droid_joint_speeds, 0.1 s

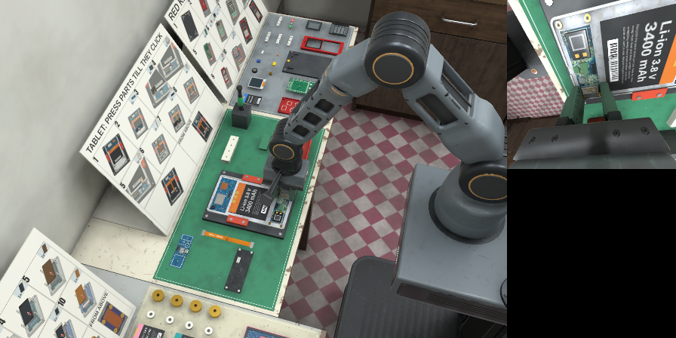R joints 1 38 116 1 25 -92, 459 -4 29, 0 0 -100, 100 1 0, 29. Torso joints 522. Base. Camera 294 742 1121, 19 -57 -80, -96 -30 -1

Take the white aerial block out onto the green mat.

[0.00, 0.01, -0.01, 0.00, 0.01, 0.00, 0.77, -0.001, 0.000, 0.000, 0.00]
